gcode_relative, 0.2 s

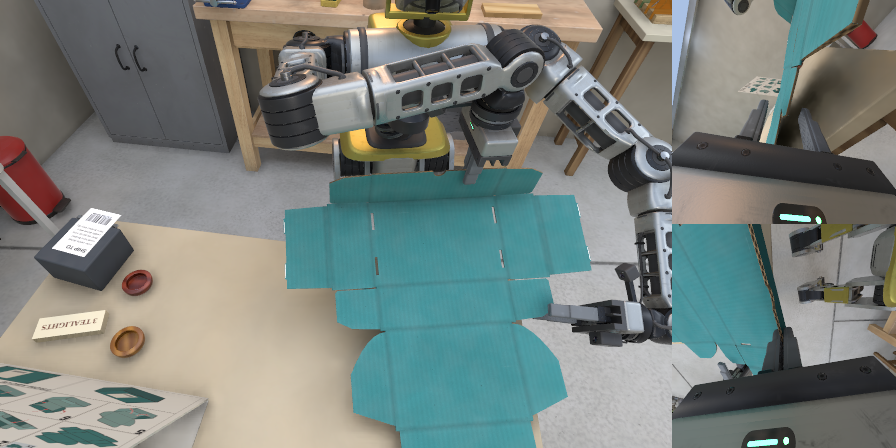R 302 47 227, -5 0 -100, -100 -1 5, 2. L 493 166 79, -15 -99 7, -38 -1 -92, 44. Base. Camera 785 -211 681, -65 4 -76, 6 100 -1

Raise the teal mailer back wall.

T1 G91 G1 X0.0 Y0.0 Z0.0 A0.0 B0.0 C0.0 S0.5
T2 G91 G1 X-4.2 Y-32.3 Z1.5
